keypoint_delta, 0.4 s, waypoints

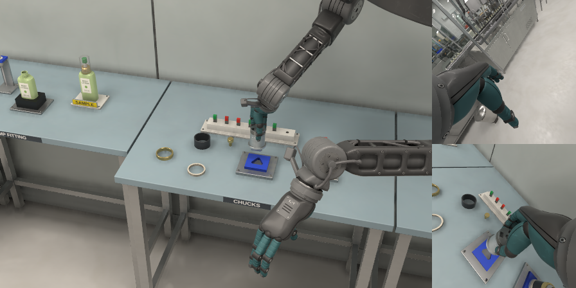R 128 1048 1412, -2 99 -12, -12 11 99, 40, tips 16 19 124, 21 74 125, 4 74 125, -12 67 122. L 120 879 779, 0 100 0, 74 0 67, 96, tips 15 12 123, 21 -106 124, 4 -106 125, -13 -107 122. Base. Camera 1171, 0 61 79, 100 0 0

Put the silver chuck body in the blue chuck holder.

R505529485496500511504498481t503534488i499478494m501487496r500500500 L500500500499500501499501501 B500500500
